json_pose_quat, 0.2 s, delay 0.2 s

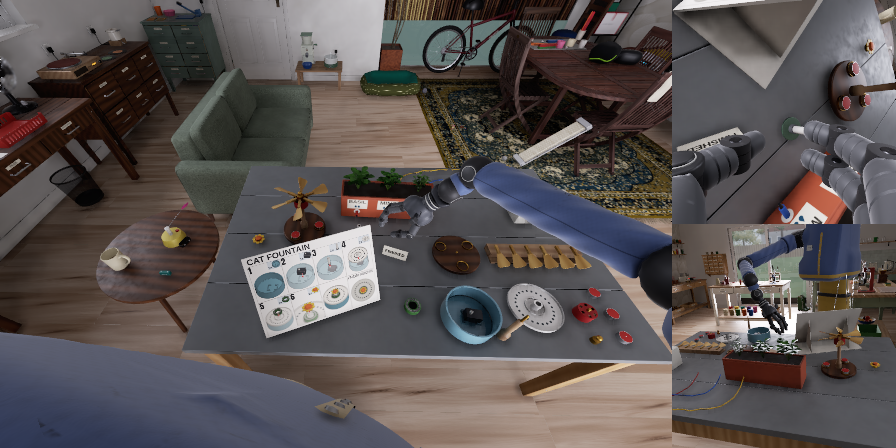R 782 203 957, -17 55 -81, 14 83 54, 36, tips 0 -30 176, 15 29 178, -15 28 178. Base. Camera 126 37 1713, 56 34 -75, 52 -86 0
{"arm": {"position": [0.782, 0.203, 0.957], "rotation": [0.104, -0.042, -0.951, -0.287], "gripper": 0.036, "thumb": [0.000, -0.030, 0.176], "index": [0.015, 0.029, 0.178], "middle": [-0.015, 0.028, 0.178]}, "base": [0.000, 0.000, 0.000]}

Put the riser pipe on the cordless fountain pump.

{"arm": {"position": [0.795, 0.255, 0.948], "rotation": [0.174, -0.172, -0.923, -0.298], "gripper": 0.034, "thumb": [0.000, -0.028, 0.176], "index": [0.015, 0.027, 0.177], "middle": [-0.015, 0.027, 0.178]}}
